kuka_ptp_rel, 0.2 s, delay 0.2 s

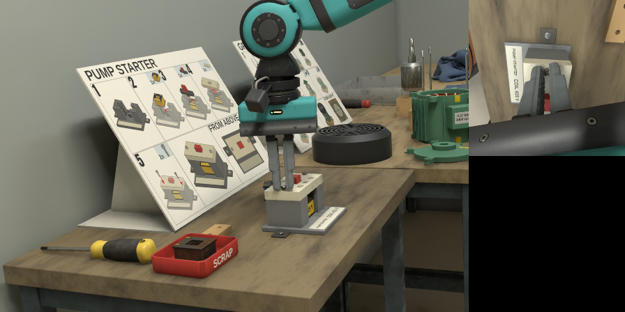R joints -4 7 104 0 68 90, 710 46 839, 0 1 -100, 100 7 0, 8. Camera 544 1021 1090, 23 -95 -21, -97 -22 -9

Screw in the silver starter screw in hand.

PTP_REL {A1 0.04, A2 -0.10, A3 0.17, A4 0.09, A5 -0.40, A6 24.18}
GRIP(0.0)
